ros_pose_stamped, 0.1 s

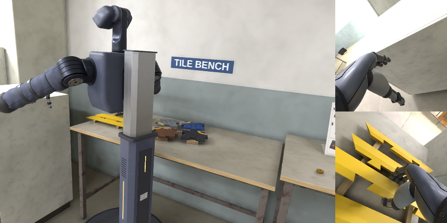R 529 -393 60, -5 -19 -98, -26 95 -17, 50, tips 16 14 124, 21 79 125, 4 79 125, -13 79 121, -28 74 109. L 552 201 192, 18 0 -98, -86 -48 -15, 96, tips 15 12 123, 21 -106 124, 4 -106 125, -13 -107 122, -28 -104 102. Base. Camera -912 661 530, 66 -71 -24, -72 -69 6
right_pose: {position: {x: 0.5294, y: -0.3927, z: 0.0600}, orientation: {x: 0.127, y: -0.987, z: 0.092, w: 0.040}}
right_gripper: {position: 0.0504}
right_thumb: {thumb_x: 0.0160, thumb_y: 0.0136, thumb_z: 0.1244}
right_index: {index_x: 0.0212, index_y: 0.0788, index_z: 0.1254}
right_middle: {middle_x: 0.0039, middle_y: 0.0791, middle_z: 0.1253}
right_ring: {ring_x: -0.0127, ring_y: 0.0790, ring_z: 0.1212}
right_little: {little_x: -0.0276, little_y: 0.0745, little_z: 0.1091}
left_pose: {position: {x: 0.5524, y: 0.2007, z: 0.1915}, orientation: {x: -0.856, y: 0.509, z: -0.078, w: 0.044}}
left_gripper: {position: 0.0960}
left_thumb: {thumb_x: 0.0150, thumb_y: 0.0120, thumb_z: 0.1231}
left_index: {index_x: 0.0211, index_y: -0.1057, index_z: 0.1242}
left_middle: {middle_x: 0.0040, middle_y: -0.1062, middle_z: 0.1253}
left_ring: {ring_x: -0.0126, ring_y: -0.1069, ring_z: 0.1215}
left_little: {little_x: -0.0282, little_y: -0.1044, little_z: 0.1022}
base: {forward: 0.0000, left: 0.0000, turn_left: 0.000}

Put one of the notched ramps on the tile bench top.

right_pose: {position: {x: 0.5252, y: -0.3894, z: 0.0892}, orientation: {x: 0.114, y: -0.988, z: 0.091, w: 0.041}}
right_gripper: {position: 0.0359}
right_thumb: {thumb_x: 0.0150, thumb_y: 0.0366, thumb_z: 0.1204}
right_index: {index_x: 0.0210, index_y: 0.0662, index_z: 0.1235}
right_middle: {middle_x: 0.0041, middle_y: 0.0707, middle_z: 0.1234}
right_ring: {ring_x: -0.0125, ring_y: 0.0762, ring_z: 0.1212}
right_little: {little_x: -0.0276, little_y: 0.0743, little_z: 0.1091}
left_pose: {position: {x: 0.5522, y: 0.2010, z: 0.1917}, orientation: {x: -0.856, y: 0.509, z: -0.078, w: 0.044}}
